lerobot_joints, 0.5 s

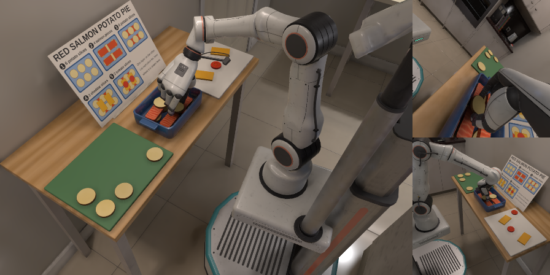R joints 26 5 115 18 84 -156, 506 -66 55, 20 -2 -98, 11 99 1, 32, tips 22 29 177, 22 101 178, 9 62 97, -14 58 86, -31 57 78. Torso joints 391. Base. Camera 97 678 909, 23 -59 -77, -92 -39 3
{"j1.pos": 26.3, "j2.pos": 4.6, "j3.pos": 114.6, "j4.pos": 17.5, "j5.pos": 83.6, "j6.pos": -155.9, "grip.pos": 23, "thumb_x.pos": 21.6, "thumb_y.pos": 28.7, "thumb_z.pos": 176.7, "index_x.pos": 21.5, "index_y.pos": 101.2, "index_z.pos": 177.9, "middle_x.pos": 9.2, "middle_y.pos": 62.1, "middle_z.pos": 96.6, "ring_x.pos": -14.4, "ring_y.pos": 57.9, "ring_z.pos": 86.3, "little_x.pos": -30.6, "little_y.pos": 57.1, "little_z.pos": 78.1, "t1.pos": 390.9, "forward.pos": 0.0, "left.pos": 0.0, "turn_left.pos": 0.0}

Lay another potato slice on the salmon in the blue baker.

{"j1.pos": 26.1, "j2.pos": 4.4, "j3.pos": 114.8, "j4.pos": 17.5, "j5.pos": 83.1, "j6.pos": -155.6, "grip.pos": 29, "thumb_x.pos": 21.2, "thumb_y.pos": 24.5, "thumb_z.pos": 176.8, "index_x.pos": 21.5, "index_y.pos": 109.2, "index_z.pos": 178.0, "middle_x.pos": 9.2, "middle_y.pos": 61.8, "middle_z.pos": 105.1, "ring_x.pos": -14.2, "ring_y.pos": 57.3, "ring_z.pos": 92.3, "little_x.pos": -30.2, "little_y.pos": 56.2, "little_z.pos": 84.0, "t1.pos": 390.9, "forward.pos": -0.1, "left.pos": 0.2, "turn_left.pos": 0.0}
